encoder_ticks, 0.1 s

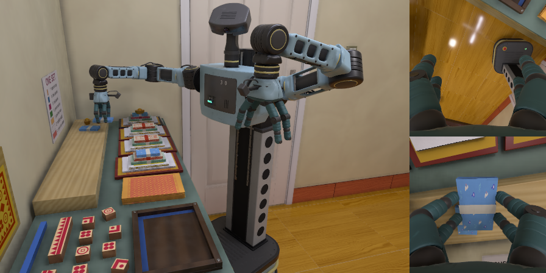R joints 79 83 -73 93 88 -95 -46, 438 -481 66, 1 -1 -100, 55 83 0, 48, tips 19 -32 131, 19 31 131, -19 32 131, -19 -32 131. L joints 11 112 9 103 -63 104 -75, 367 434 236, 0 0 -100, 0 -100 0, 112, tips 19 66 131, 19 -66 131, -19 -66 131, -19 66 131. Torso joints 622. Base. Camera 933 881 472, -60 -72 -34, -77 64 1
2949,2992,1213,3112,3052,963,1521,48,19,-32,131,19,31,131,-19,32,131,-19,-32,131,2174,3327,2148,3215,1329,3229,1199,112,19,66,131,19,-66,131,-19,-66,131,-19,66,131,622,0,0,2048

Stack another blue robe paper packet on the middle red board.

2934,3035,1221,3294,3083,969,1633,33,19,-28,130,19,23,129,-19,23,129,-19,-24,129,2174,3326,2148,3214,1328,3229,1199,112,19,66,131,19,-66,131,-19,-66,131,-19,66,131,622,0,0,2048
